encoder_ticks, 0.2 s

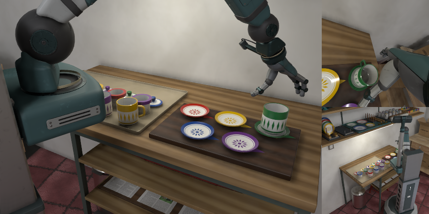R joints 22 43 94 11 1, 644 -216 143, -7 4 -100, 92 -38 -8, 96, tips 15 -36 106, 21 130 107, 4 130 108. Torso joints 734. Base. Camera -105 -607 484, 55 71 -44, 79 -61 0
2295,2532,3122,2172,2058,96,15,-36,106,21,130,107,4,130,108,734,0,0,2048

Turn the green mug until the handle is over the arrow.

2296,2548,3040,2340,2076,96,15,-36,107,21,129,108,4,130,108,734,0,0,2048
